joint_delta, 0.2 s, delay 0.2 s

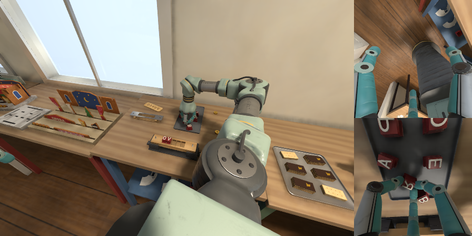R joints 97 98 -107 93 -120 95 -12, 290 -639 33, 0 0 -100, -93 38 0, 19, tips 0 -31 147, 9 6 146, -9 7 146. L joints 119 16 -90 90 -104 121 -55, 451 29 318, 0 0 -100, 0 -100 0, 142, tips 0 82 147, 71 -41 147, -71 -41 147. Torso joints 350. Base. Head -62 39. Camera 64 -79 555, 36 -68 -64, -89 -47 0

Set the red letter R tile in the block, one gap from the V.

R502508542516471556473485t500506498i499498499m502497499 B500500500
